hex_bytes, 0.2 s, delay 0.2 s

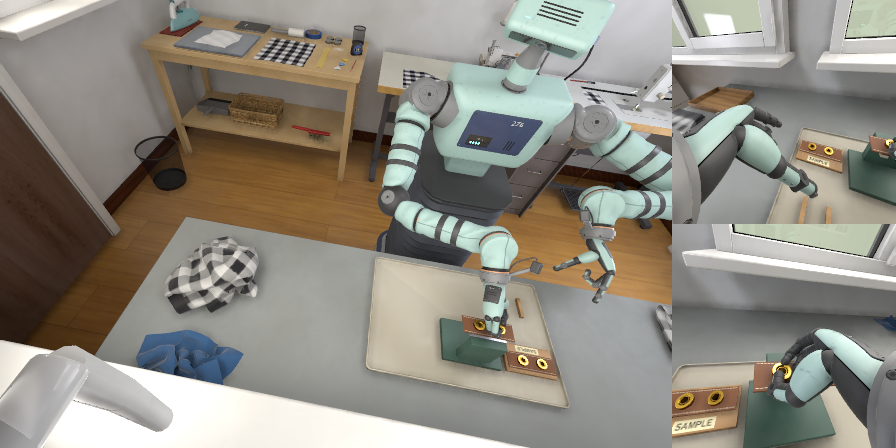R 450 671 272, 46 81 -38, -63 0 -77, 5, tips 15 27 90, 16 52 91, 5 37 63. L 635 597 363, -54 77 -35, -55 0 84, 61, tips 13 11 103, 13 -89 104, 5 -36 62. Base. Camera 1558, 7 76 65, 100 -9 0

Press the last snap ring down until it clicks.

7D680683F7FB7FD7F8F538058117F17FA7F07EF8008007E58008008008008008003E5800800800800800800800800800800800800
